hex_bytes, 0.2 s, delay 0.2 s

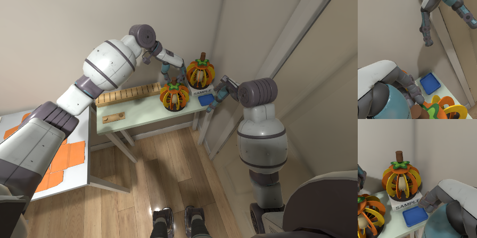R 164 547 434, -47 88 9, 41 12 91, 119, tips 21 -14 152, 30 130 154, 6 130 155. L -27 555 571, -1 100 0, -98 -1 -19, 30, tips 22 -33 153, 34 -83 154, 9 -83 154. Base. Camera 758, 0 86 51, 100 0 0

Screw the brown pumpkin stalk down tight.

8008008008008008000008008008008008008008008008008058068017FE80D370BFB800800800800800800800800800800800800
